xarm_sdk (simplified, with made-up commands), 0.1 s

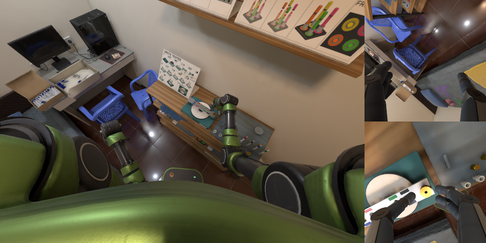R 609 -216 141, -3 -3 -100, -83 -55 5, 38, tips 0 -28 145, 12 27 146, -12 28 146. L 327 462 215, 42 39 -82, -90 5 -44, 126, tips 0 75 145, 12 -74 147, -12 -74 147. Base. Camera 95 6 981, 44 4 -90, 8 -100 0
right.set_servo_cartesian([609.4, -216.3, 140.9, 177.4, -0.3, -56.3])
right.set_gripper_position(258)
right.move_thumb(0.0, -28.0, 145.4)
right.move_index(11.5, 27.2, 146.2)
right.move_middle(-11.5, 27.6, 146.5)
left.set_servo_cartesian([326.6, 461.5, 215.0, -151.9, 21.7, -82.1])
left.set_gripper_position(850)
left.move_thumb(0.0, 75.2, 145.4)
left.move_index(11.5, -74.0, 146.6)
left.move_middle(-11.5, -74.0, 146.6)
base.move(0.0, 0.0, 0.0)

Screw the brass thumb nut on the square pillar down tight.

right.set_servo_cartesian([612.8, -215.6, 143.2, 177.7, 0.1, -21.8])
right.set_gripper_position(262)
right.move_thumb(0.0, -28.3, 145.5)
right.move_index(11.5, 27.6, 146.3)
right.move_middle(-11.5, 27.4, 146.5)
left.set_servo_cartesian([326.9, 461.3, 215.0, -152.0, 21.7, -82.2])
left.move_index(11.5, -74.1, 146.5)
left.move_middle(-11.5, -74.1, 146.5)
base.move(0.2, 0.0, 0.0)
